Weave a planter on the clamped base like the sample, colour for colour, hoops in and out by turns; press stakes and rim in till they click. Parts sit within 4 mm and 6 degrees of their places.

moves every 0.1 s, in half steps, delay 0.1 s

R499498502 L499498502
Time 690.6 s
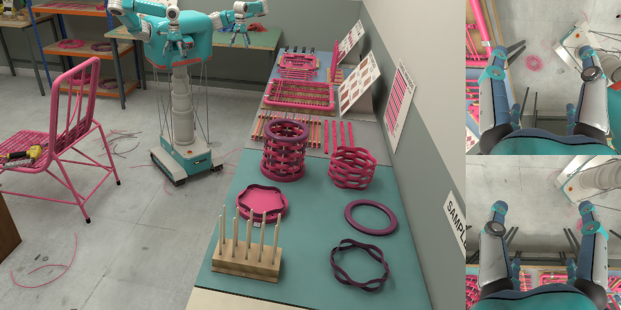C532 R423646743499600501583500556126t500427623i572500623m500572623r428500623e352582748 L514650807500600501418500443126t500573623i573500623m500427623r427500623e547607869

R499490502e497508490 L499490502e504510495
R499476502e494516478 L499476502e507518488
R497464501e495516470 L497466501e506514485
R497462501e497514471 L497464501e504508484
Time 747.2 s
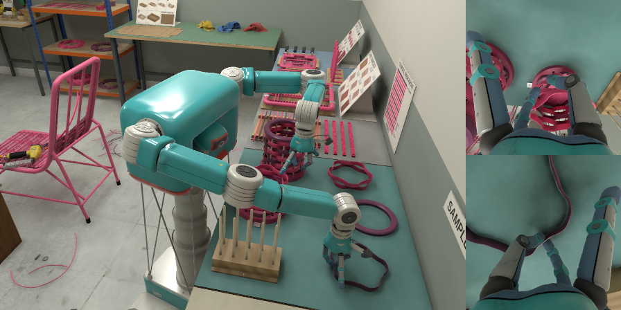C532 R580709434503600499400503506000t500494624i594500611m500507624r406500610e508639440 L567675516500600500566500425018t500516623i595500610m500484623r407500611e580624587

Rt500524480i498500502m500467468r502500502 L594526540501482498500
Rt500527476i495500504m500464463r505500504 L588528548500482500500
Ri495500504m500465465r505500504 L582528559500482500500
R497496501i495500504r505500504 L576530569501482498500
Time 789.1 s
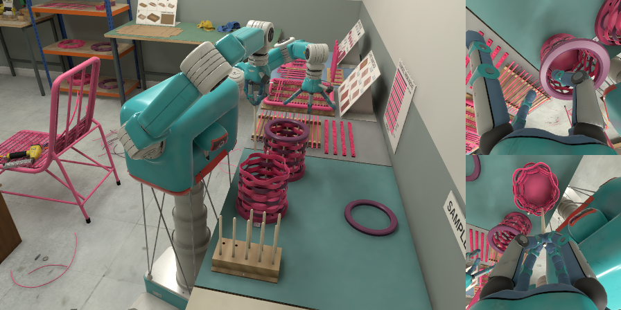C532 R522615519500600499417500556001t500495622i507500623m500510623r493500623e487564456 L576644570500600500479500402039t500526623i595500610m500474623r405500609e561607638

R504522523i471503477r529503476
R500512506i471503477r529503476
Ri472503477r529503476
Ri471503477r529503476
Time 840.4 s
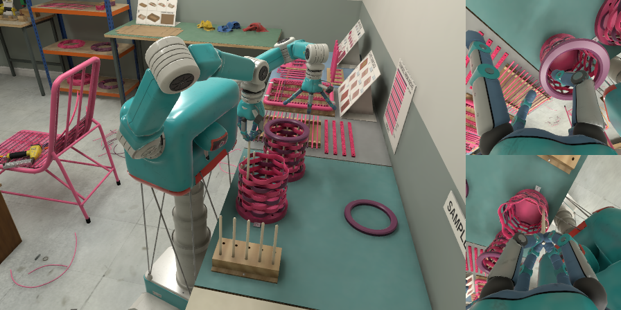C532 R515635490499600502417498556001t500493622i507500623m500507623r493500623e469558439 L576644570500600500479500402039t500526623i595500610m500474623r405500609e561607638

R498560499e524510505
R498564499e528512505
R498564499e529514507
R497560501e529516509
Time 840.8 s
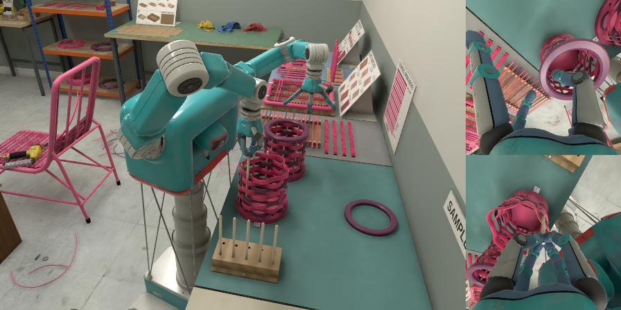C532 R515649490499600502417499556001t500493622i507500623m500507623r493500623e475560441 L577644570500600500479500402039t500526623i595500610m500474623r405500609e561607638

R497552501e526514510
R498542499e522510509
R498522499e513506505
Re504502501
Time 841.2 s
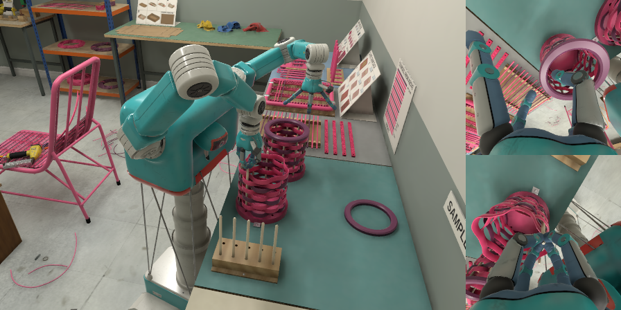C532 R515658490500600502417499556001t500493622i507500623m500507623r493500623e479563442 L577644570500600500479500402039t500526623i595500610m500474623r405500609e561607638

R497498501
Rt500519486r529500475
R499498502
R499504502502500501500
R499510502
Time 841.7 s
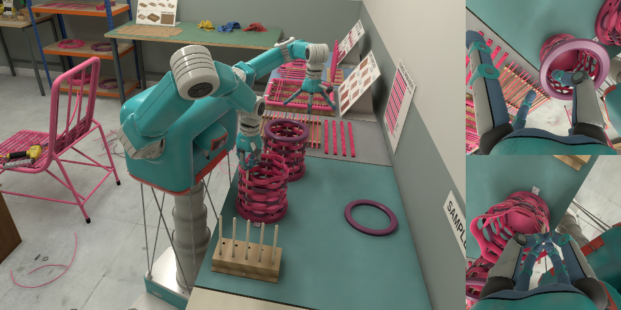C532 R515659490499600502417498556001t500493622i507500623m500507623r493500623e480563442 L576644570500600500479500402039t500526623i595500610m500474623r405500609e561607638

R500512500
R499512502
R499514502
R498516499
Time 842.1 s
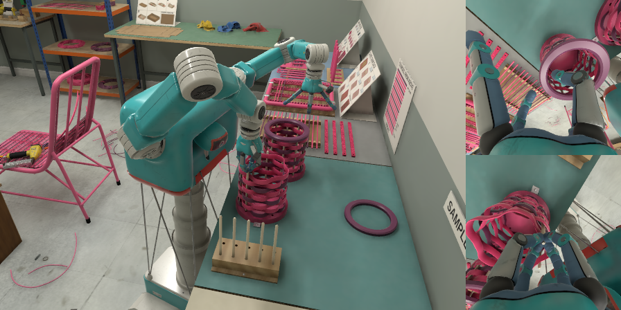C532 R515662490499600502417498556001t500493622i507500623m500507623r493500623e482564443 L576644570500600500479500402039t500526623i595500610m500474623r405500609e561607638

R498510499
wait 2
Rt500515491i477500484m500477483r523500483
Rt500505497i491500495m500491495r509500495
R499498502t500499500i501500500m500501500r499500500
Rt500498500i502500500m500502500r498500500
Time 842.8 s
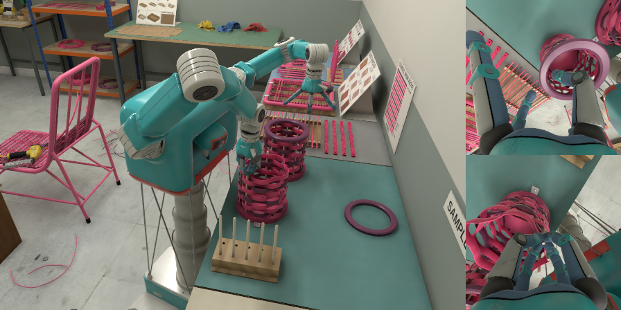C532 R515664490499600503417498556003t500492623i508500623m500508623r492500623e483565443 L577644570500600500479500402039t500526623i595500610m500474623r405500609e561607638

Rt500497500i503500500m500503500r497500500
Rt500497499i503500499
Rm500502499r498500499
Rt500499500i502500500m500503500r497500500
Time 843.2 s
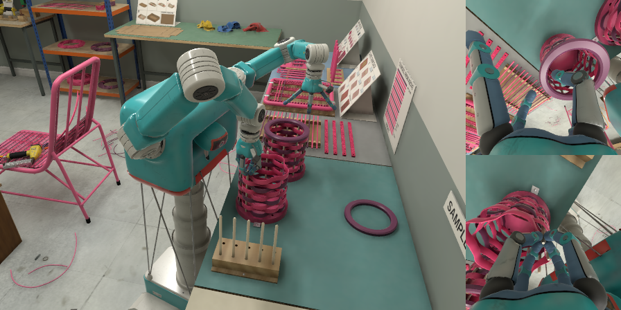C532 R515664490499600503417498556009t500488622i511500623m500511623r489500623e483565443 L577644570500600500479500402039t500526623i595500610m500474623r405500609e561607638

R498496499t500503501i496500501m500495500r504500500
R498490499497500501500t500503501i496500500m500496500
R500486500496500500500t500504501i495500500m500495500
R499490502496500499500t500505501i494500500m500494500r506500500
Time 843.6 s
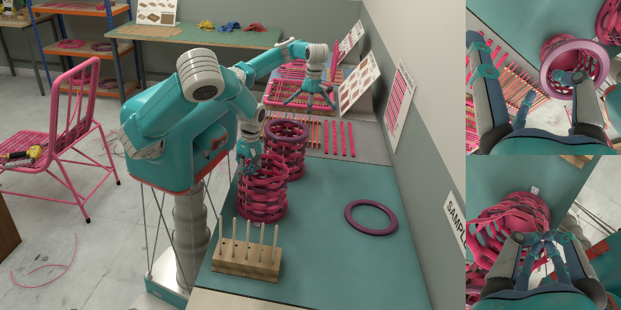C532 R515663490499600501417498556005t500490623i509500623m500509623r491500623e482564444 L577644570500600500479500402039t500526623i595500610m500474623r405500609e561607638

Rt500505500i495500500r506500500
R500502500t500506499i494500499m500494499
R500506500t500506497i492500496m500491496r509500496
R500510500t500508495i488500493m500488493r512500493
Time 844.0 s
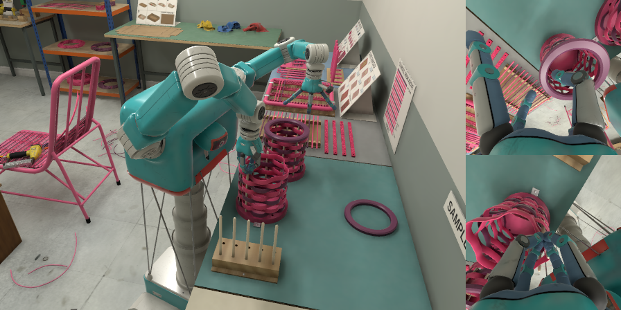C532 R515663490500600500417499556000t500494624i506500624m500506624r494500625e482564445 L576644570500600500479500402039t500526623i595500610m500474623r405500609e561607638

R498516499t500507496i489500494
R496520499m500490494r510500494
R499522497
R499522497
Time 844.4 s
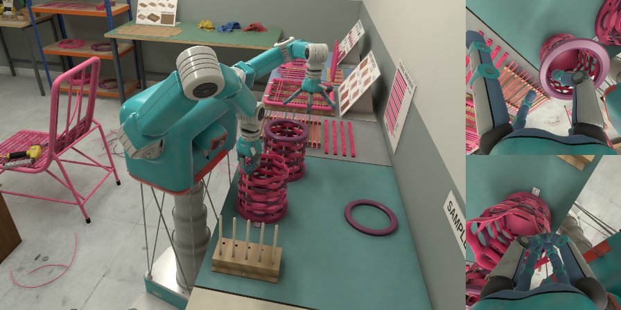C532 R515664491500600500417500556000t500495623i506500624m500505624r495500624e483564445 L576644570500600500479500402039t500526623i595500610m500474623r405500609e561607638

hold
hold
R497510497t500503498i494500497m500494497r505500497
R496496494t500501500i499500500m500499500r501500500
R491478484t500498500i502500500m500502500r498500500
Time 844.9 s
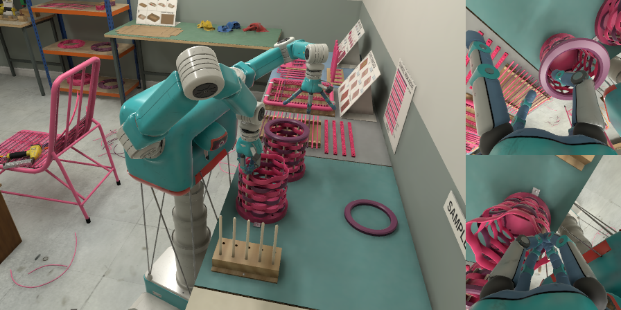C532 R515663490500600500417499556000t500494623i506500624m500506624r494500624e482564444 L576644570500600500479500402039t500526623i595500610m500474623r405500609e561607638

R485460466t500497500i503500500m500503500r498500500
R474456442t500493499i507500499m500507499r494500499
R465464421t500492499i508500499m500509499r492500499
R463476410t500493500m500507500e422500430
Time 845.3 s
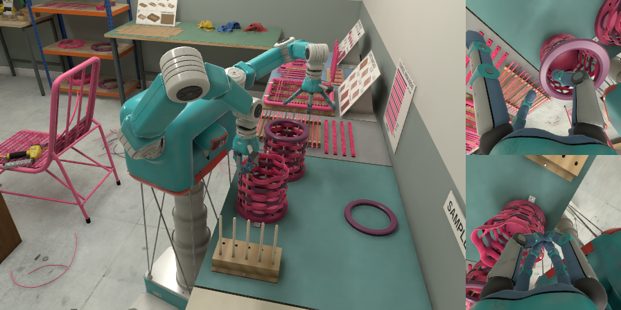C532 R510655478500600500417499556010t500488623i511500623m500511623r489500623e470562432 L576644570500600500479500402039t500526623i595500610m500474623r405500609e561607638

R462484407498500499500
R462490407
R462494407m500501500
R460500406
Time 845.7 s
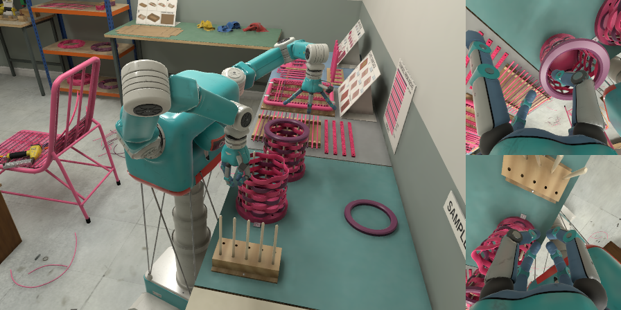C532 R501653455500600500417500556018t500484623i516500623m500516623r484500623e452566417 L576644570500600500479500402039t500526623i595500610m500474623r405500609e561607638

R461504409
R465508419
R470514430e439548459
R480516453e462540470
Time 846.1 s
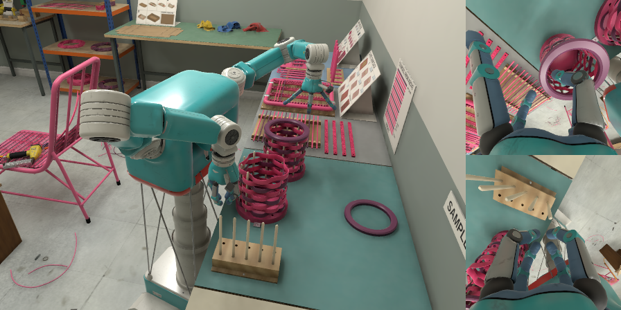C532 R494656440500600500417500556018t500484623i516500623m500516623r484500623e435576406 L576644570500600500479500402039t500526623i595500610m500474623r405500609e561607638

R490516477e484522485
R497508492e495506496
hold
hold
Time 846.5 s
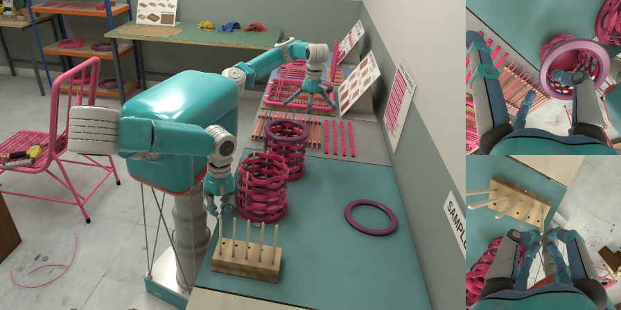C532 R493658437500600500417500556018t500484623i516500623m500516623r484500623e433579404 L576644570500600500479500402039t500526623i595500610m500474623r405500609e561608638

hold
R501508503
R503520503
R503528503
R501528503502500501500t500505500i496500500m500496500r505500500e518520488
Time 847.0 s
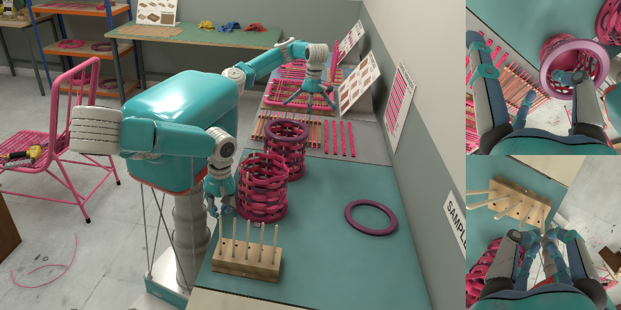C532 R493661437499600500417500556018t500484623i516500623m500516623r484500623e436579404 L576644570500600500479500402039t500526623i595500610m500474623r405500609e561608638

R500520500i495500500m500495500
R498512499t500505500i495500500m500495500r506500500
Rt500505500i495500500m500494500r506500500
Rt500505500i495500500m500494500r506500500
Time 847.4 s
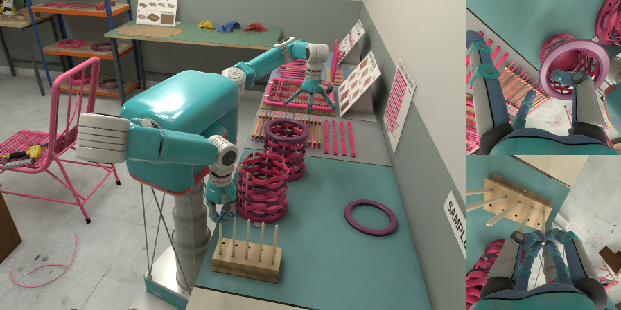C532 R493666437499600501417499556009t500489623i512500623m500512623r489500624e438582402 L576644570500600500479500402039t500526623i595500610m500474623r405500609e561607638

Rt500505500i495500500m500494500r506500500
Rt500504498i494500497m500493497r507500497
Rt500512491i482500488m500481487r519500487
Rt500520485i472500478m500472477r528500477
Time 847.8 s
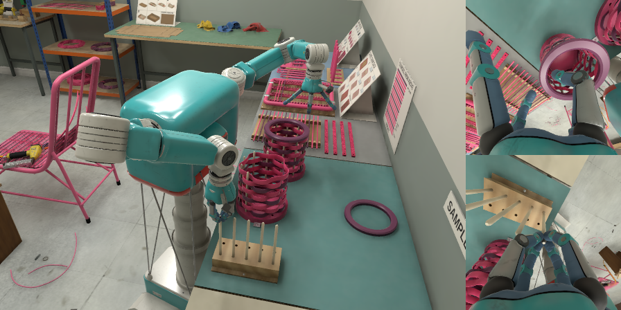C532 R493666437499600501417499556004t500492624i509500624m500509625r492500625e437582402 L576644570500600500479500402039t500526623i595500610m500474623r405500609e561607638

Rt500522484i470500475m500470474r530500474
Ri471500477m500471476
Rt500520485r529500476
hold
R500496500
R500486500
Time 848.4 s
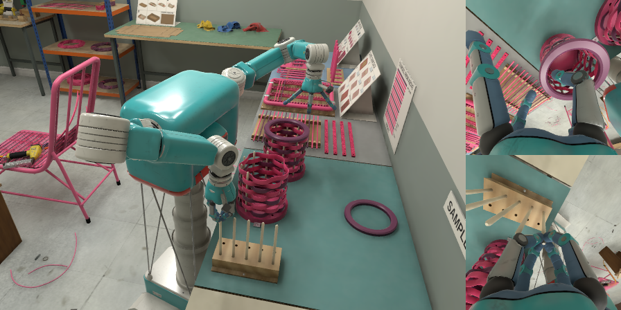C532 R493666437499600501417499556001t500493622i508500623m500508623r493500623e438582402 L576644570500600500479500402039t500526623i595500610m500474623r405500609e561607638

R499470502
R497450501
R499434502
R509424516
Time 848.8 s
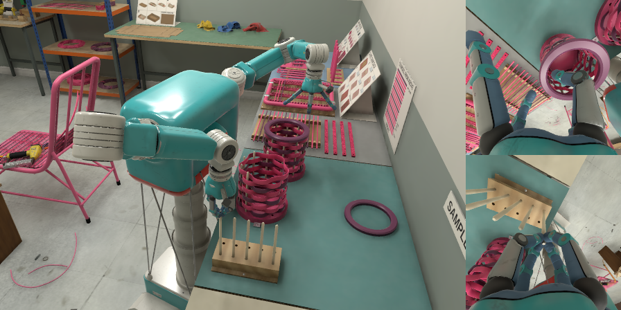C532 R493658437499600501417499556001t500493622i508500623m500508623r493500623e433580403 L576644570500600500479500402039t500526623i595500610m500474623r405500609e561607638

R521422534
R535424553e540450535
R543428565e553444545
R547432572
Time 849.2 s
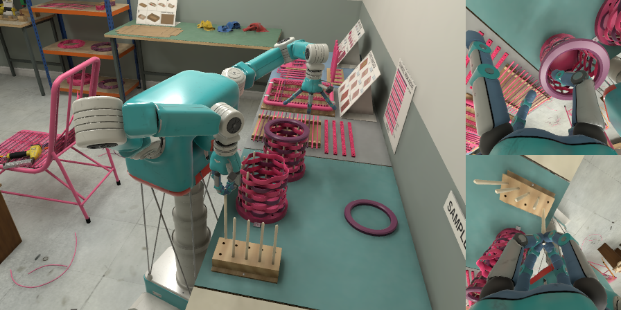C532 R499642446499600501417499556001t500493622i508500623m500508623r493500623e441570411 L577644570500600500479500402039t500526623i595500610m500474623r405500609e561607638

R548438575
R550440576
R551442578
R552446581499500497500e558466566
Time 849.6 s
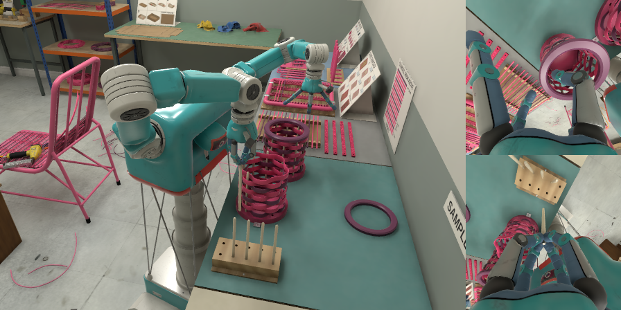C532 R510628462499600500417499556001t500493622i508500623m500508623r493500623e454562422 L577644570500600500479500402039t500526623i595500610m500474623r405500609e561607638

R551450578e554472569
R550456576e551480566
R544466567e550488559
R532484549e538496541
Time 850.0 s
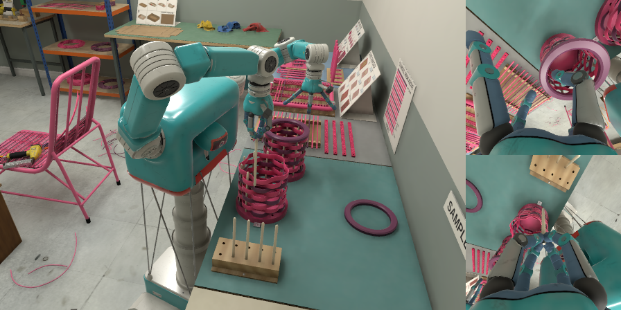C532 R522618478500600499417500556001t500493622i508500623m500508623r493500623e465557437 L576644570500600500479500402039t500526623i595500610m500474623r405500609e561607638

R519500529e523500524
R508504512
hold
hold
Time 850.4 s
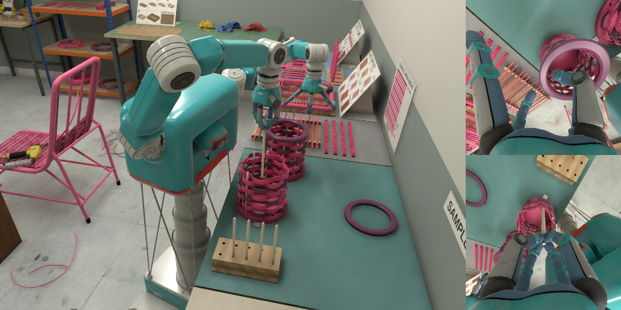C532 R526618484500600500417500556001t500493622i508500623m500508623r493500623e469557440 L576644570500600500479500402039t500526623i595500610m500474623r405500609e561607638

R497498501
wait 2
R498500499502500501500
R498504499504500501500
R499506502503500503500
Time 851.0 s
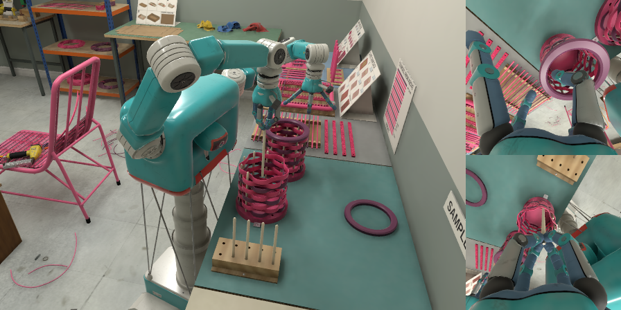C532 R526619484500600501417500556001t500493622i508500623m500508623r493500623e469558439 L576644570500600500479500402039t500526623i595500610m500474623r405500609e561607638

R499504502
Rt500519487i471499477
hold
hold
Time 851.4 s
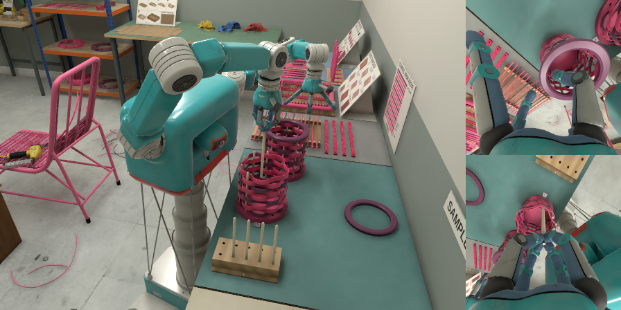C532 R526620484499600502417498556001t500493622i508500623m500508623r493500623e470558439 L576644570500600500479500402039t500526623i595500610m500474623r405500609e561607638

R500502504
R500504506502500501500
R500508504
R500512500
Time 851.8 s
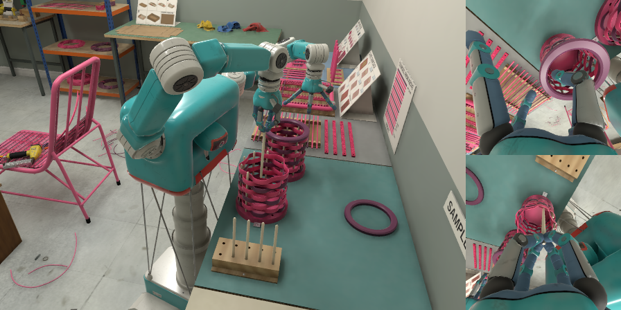C532 R526621485498600502417497556001t500493622i508500623m500508623r493500623e470558439 L577644570500600500479500402039t500526623i595500610m500474623r405500609e561607638

R497518497
R495520496
R497522497
R498524499
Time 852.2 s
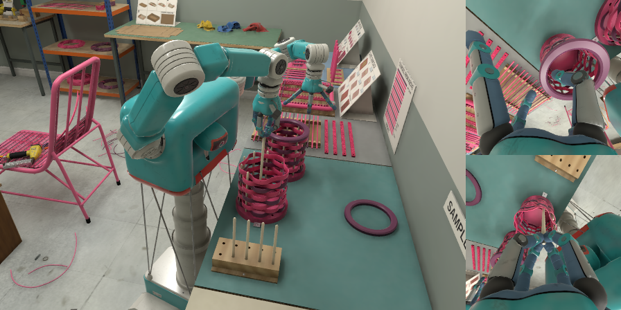C532 R526626484498600503417497556001t500493622i508500623m500508623r493500623e471559438 L576644570500600500479500402039t500526623i595500610m500474623r405500609e561607638

R500532500
R499538502
R497548501
R498556499
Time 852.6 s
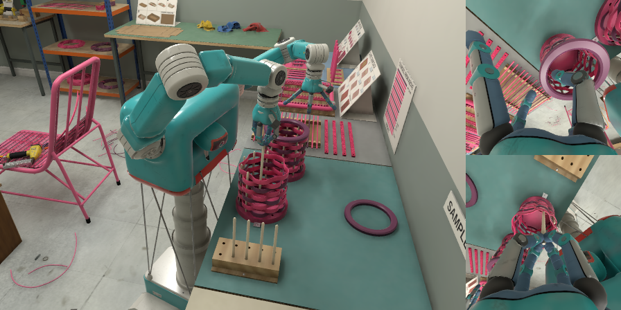C532 R526635484498600502417497556001t500493622i508500623m500508623r493500623e474561437 L577644570500600500479500402039t500526623i595500610m500474623r405500609e561607638

R498562499
R498564499
R498562499e521512506
R500560500
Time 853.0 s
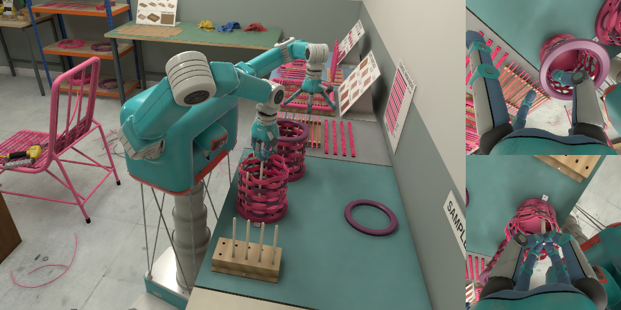C532 R526649484498600502417497556001t500493622i508500623m500508623r493500623e479565438 L577644570500600500479500402039t500526623i595500610m500474623r405500609e561607638

R499552502
R497542501
R498522499
hold
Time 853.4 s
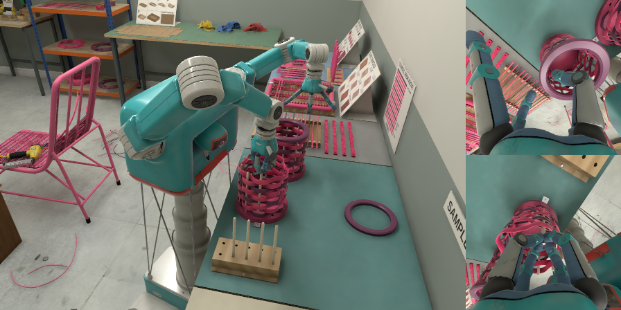C532 R526659484498600502417497556001t500493622i508500623m500508623r493500623e483567439 L577644570500600500479500402039t500526623i595500610m500474623r405500609e561607638

Ri471499476m501471476r529499475
hold
R498498499
R498504499499500497500i471499477m501471477r529499476
R500508500i471499477m501471477r529499476
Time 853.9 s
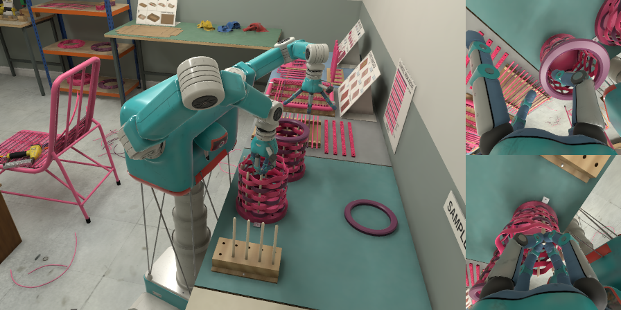C532 R526659484499600502417498556001t500493622i508500623m500508623r493500623e483567439 L577644570500600500479500402039t500526623i595500610m500474623r405500609e561607638

R499508502498500499500i471499477m501471477r529499476
R500506500i471499477m501471477r529499476
R498506499i471499477m501471477r529499476
R498508499i471499476m501471476r529499476
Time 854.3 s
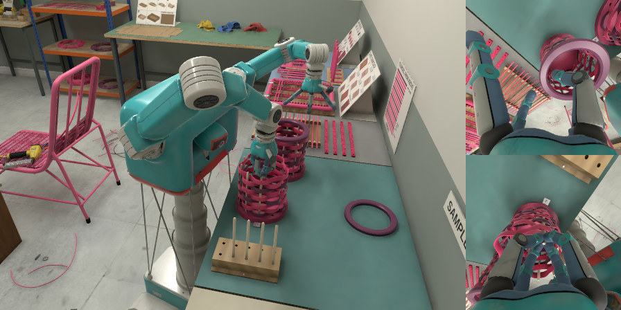C532 R526661484499600501417499556001t500493622i508500623m500508623r493500623e484568439 L577644570500600500479500402039t500526623i595500610m500474623r405500609e561607638

R497512501
R499514502i471499476m501471476r529499476
R497512501i471499477m501471477r529499476
R496512499i471499477m501471477r529499476
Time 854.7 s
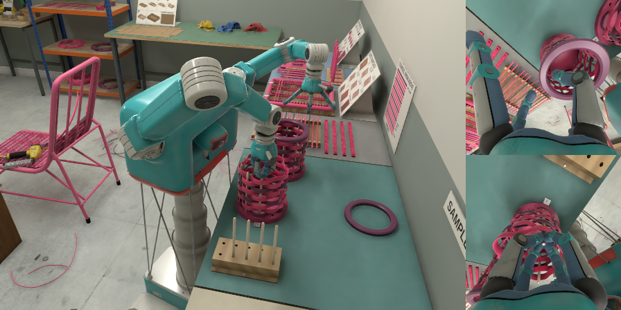C532 R526662484500600501417499556001t500493622i508500622m500507623r493500623e485568440 L576644570500600500479500402039t500526623i595500610m500474623r405500609e561607638

Ri471499477m501472477r529499476
Ri471499477m501472477r529499476
R496510499i471499477m501472477r529499476
R496498499i471499477m501471477r529499476
R496486499i471499477m501471477r529499476
R499486502497500501500i471498477m501471477r529498476
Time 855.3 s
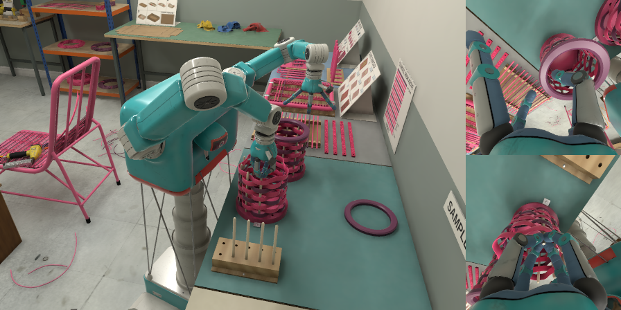C532 R526662483499600501417499556001t500493622i508500622m500508623r493500623e484568439 L577644570500600500479500402039t500526623i595500610m500474623r405500609e561607638

R499490504495500502500i471498477m501471477r529498476
Ri471498477m501471477r529498476
Ri471498477m501471477r529498476
Ri471498476m501471477r529498476
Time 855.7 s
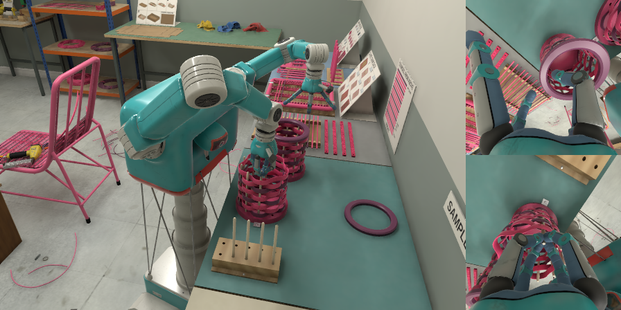C532 R526661484498600499417499556001t500493622i508500622m500508623r493500623e484568441 L577644570500600500479500402039t500526623i595500610m500474623r405500609e561607638

Ri471498476m501471477r529498476
Ri471498476m501471477r529498476
Ri471498476m501471477r529498476
Ri471498476m501471477r529498476
R499498502498500499500i471498476m501471477r529498476
R499500504496500499500i471498476m501471477r529498476
